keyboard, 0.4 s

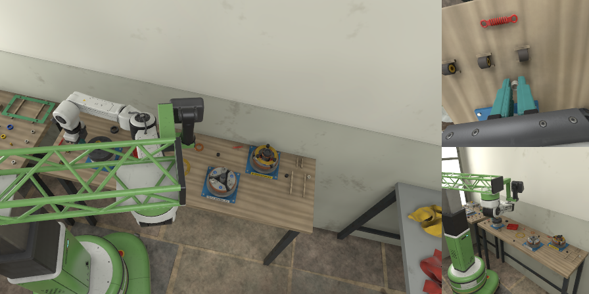R -503 1291 799, 0 100 0, 19 0 98, 13. Base. Camera 1313, 8 84 54, 100 -10 0

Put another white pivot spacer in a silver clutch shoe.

> d11 r83 s2 q1 x4
